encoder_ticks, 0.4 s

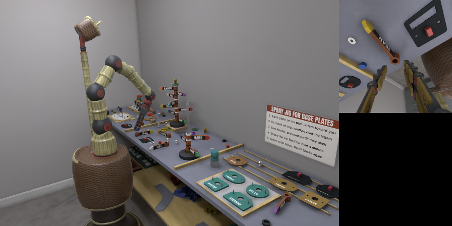R joints -32 -4 38 104 23 60 -140, 310 288 82, -39 16 -91, -40 -92 0, 46. Torso joints 91. Base. Camera 23 -1661 761, 26 92 -28, 96 -29 -5
1685,1998,2478,3226,2315,2731,460,46,91,0,0,2048

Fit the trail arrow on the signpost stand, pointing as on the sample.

1679,2010,2495,3227,2325,2702,450,46,91,0,0,2048
